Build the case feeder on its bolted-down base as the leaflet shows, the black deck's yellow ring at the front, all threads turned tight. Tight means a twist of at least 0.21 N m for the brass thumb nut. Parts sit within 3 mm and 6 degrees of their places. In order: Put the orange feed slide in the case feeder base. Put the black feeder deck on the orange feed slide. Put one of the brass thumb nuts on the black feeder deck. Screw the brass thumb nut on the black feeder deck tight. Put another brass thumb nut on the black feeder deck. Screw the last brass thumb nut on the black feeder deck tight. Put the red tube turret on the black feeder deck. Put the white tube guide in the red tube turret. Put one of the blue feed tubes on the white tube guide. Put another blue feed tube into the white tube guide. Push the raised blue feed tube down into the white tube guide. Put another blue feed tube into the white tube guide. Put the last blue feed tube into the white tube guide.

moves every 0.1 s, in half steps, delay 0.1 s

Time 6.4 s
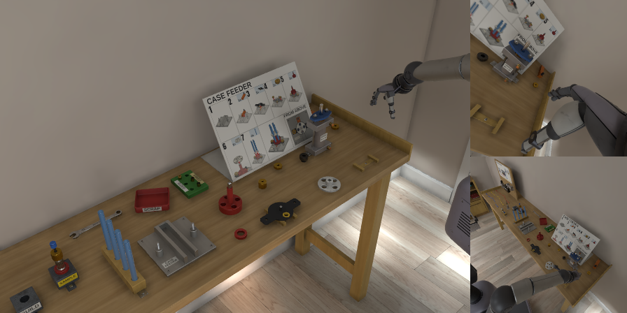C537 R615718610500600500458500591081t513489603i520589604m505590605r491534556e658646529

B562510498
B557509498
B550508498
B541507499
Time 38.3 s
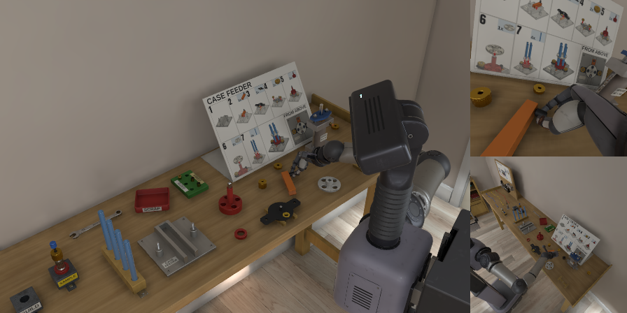C537 R541763581453588492485500599003t512528604i513549605m506537555r492534550e629713522

R484482496508500454500m500501498r500501499
R482486496508500454500
R480486496508500456500
R480488496506500456500r500501499
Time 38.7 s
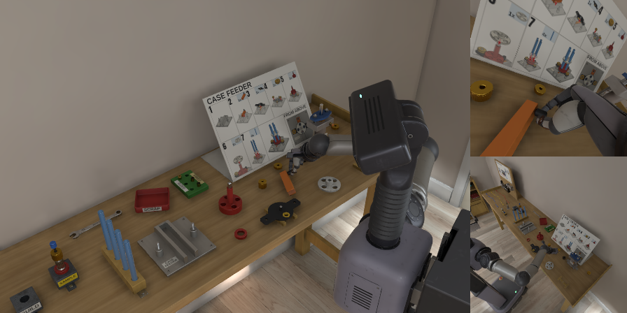C537 R539761580478597496485500599003t512528604i513549605m506538553r492535548e620703527

R480488496506500456500e422448523
R480490496506500454500
R478492494506500454500
R478494494506500456500
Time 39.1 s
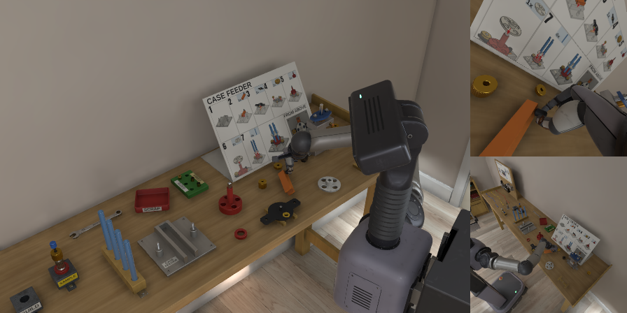C537 R537759580504600500485500599003t513528604i513549605m506538553r492536547e607693532

R478494494506500456500
R478496496508500456500
R478498496508500456500
R478500494508500456500
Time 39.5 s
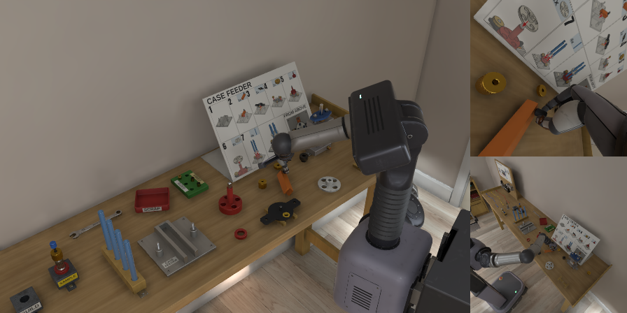C537 R534758580531595504485501599003t513528604i513549605m506538553r492536547e591686533

R478500494506500456500
R478502494506500456500
R478504494506500456500
R480504494506500464500
